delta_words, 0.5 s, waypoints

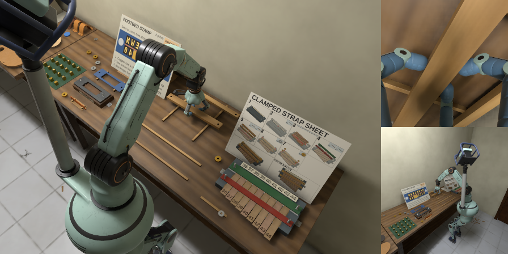R 22 1100 956, 1 100 1, 63 -1 78, 37, tips 0 -31 133, 19 15 130, -19 15 130. Base. Camera 1954, 0 79 61, 100 0 0

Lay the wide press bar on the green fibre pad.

R right 4 up 67 near 38 tipaway 0 close 15t500508497i496495497m503494497 B500500500
